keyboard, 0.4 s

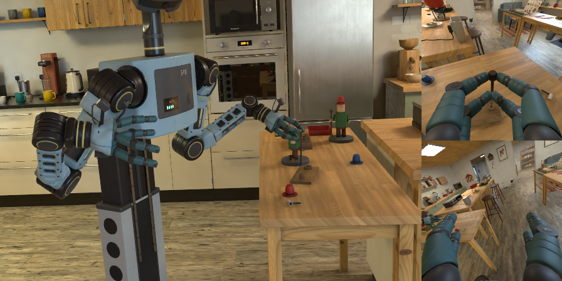R -149 241 1087, 96 19 18, 11 33 -94, 112, tips 19 -66 131, 19 66 131, -19 66 131, -19 -66 131. L 298 414 1806, 76 47 -44, -51 1 -86, 9, tips 19 14 130, 19 -11 131, -19 -5 130, -19 5 130. Base. Camera 599, -1 22 97, 100 7 0

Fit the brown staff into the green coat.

L> r4 x9
